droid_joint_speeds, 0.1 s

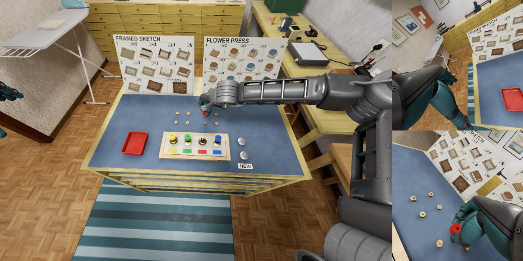R joints 114 54 -123 109 -115 53 -114, 588 -240 936, 0 1 -100, 100 -1 0, 19, tips 15 29 124, 23 62 125, 5 63 125, -11 43 56. L joints 99 53 -61 98 75 -98 40, 560 272 1213, 0 0 -100, -100 0 0, 96, tips 15 12 123, 21 -106 124, 4 -106 125, -13 -107 122. Torso joints 521. Base. Head -24 58. Camera 223 -28 1431, 49 -22 -85, -41 -91 0

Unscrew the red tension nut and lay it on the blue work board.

[-0.21, -0.23, -0.02, -0.21, -0.33, 0.25, 0.81, 0.96, 0.002, 0.020, 0.000, -0.010, -0.010, 0.000, -0.002, -0.011, 0.000, 0.000, 0.000, 0.000, 0.00, 0.00, 0.00, 0.00, 0.00, 0.00, 0.00, 0.00, 0.000, 0.000, 0.000, 0.000, 0.000, 0.000, 0.000, 0.000, 0.000, 0.000, 0.000, 0.000, 0.000, 0.000, 0.000, 0.00, 0.00, 0.00]
